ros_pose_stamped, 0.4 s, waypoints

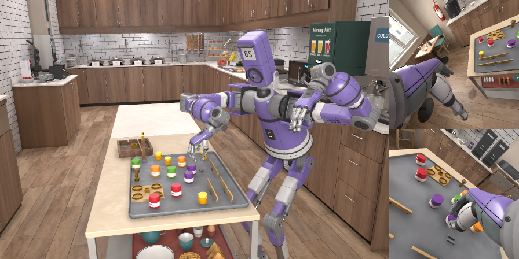R 535 -33 89, 1 0 -100, 87 -50 1, 15, tips 15 32 125, 23 62 125, 6 62 125, -10 40 66. L 388 392 300, 0 0 -100, -100 0 0, 96, tips 15 12 123, 21 -106 124, 4 -106 125, -13 -107 122. Base. Camera 1498 1055 632, -63 -73 -27, -75 66 -2
right_pose: {position: {x: 0.5354, y: -0.0326, z: 0.0885}, orientation: {x: 0.865, y: 0.501, z: 0.005, w: 0.003}}
right_gripper: {position: 0.0154}
right_thumb: {thumb_x: 0.0150, thumb_y: 0.0317, thumb_z: 0.1247}
right_index: {index_x: 0.0235, index_y: 0.0618, index_z: 0.1253}
right_middle: {middle_x: 0.0061, middle_y: 0.0622, middle_z: 0.1250}
right_ring: {ring_x: -0.0099, ring_y: 0.0403, ring_z: 0.0661}
left_pose: {position: {x: 0.3885, y: 0.3918, z: 0.3003}, orientation: {x: -0.707, y: 0.707, z: 0.000, w: 0.000}}
left_gripper: {position: 0.0960}
left_thumb: {thumb_x: 0.0150, thumb_y: 0.0120, thumb_z: 0.1231}
left_index: {index_x: 0.0211, index_y: -0.1057, index_z: 0.1242}
left_middle: {middle_x: 0.0040, middle_y: -0.1062, middle_z: 0.1253}
left_ring: {ring_x: -0.0125, ring_y: -0.1069, ring_z: 0.1215}
base: {forward: 0.0000, left: 0.0000, turn_left: 0.000}

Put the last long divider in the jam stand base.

right_pose: {position: {x: 0.5409, y: 0.1244, z: 0.0786}, orientation: {x: 0.873, y: 0.488, z: 0.000, w: 0.001}}
right_gripper: {position: 0.0158}
right_thumb: {thumb_x: 0.0151, thumb_y: 0.0315, thumb_z: 0.1247}
right_index: {index_x: 0.0235, index_y: 0.0626, index_z: 0.1253}
right_ring: {ring_x: -0.0099, ring_y: 0.0402, ring_z: 0.0659}
left_pose: {position: {x: 0.3883, y: 0.3917, z: 0.3000}, orientation: {x: -0.707, y: 0.707, z: 0.000, w: 0.000}}
base: {forward: 0.0000, left: 0.0001, turn_left: 0.000}
